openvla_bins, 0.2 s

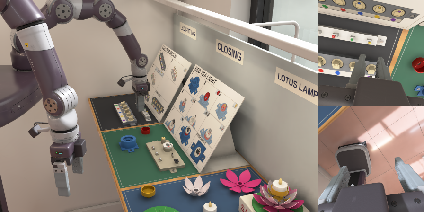R -230 193 947, 2 92 38, -12 38 -92, 94. L -85 6 1647, 1 92 38, 29 36 -89, 24. Base. Camera 700, -2 -92 -39

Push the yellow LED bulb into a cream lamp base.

128 128 128 128 128 128 255 148 126 140 128 128 128 65 128 128 128
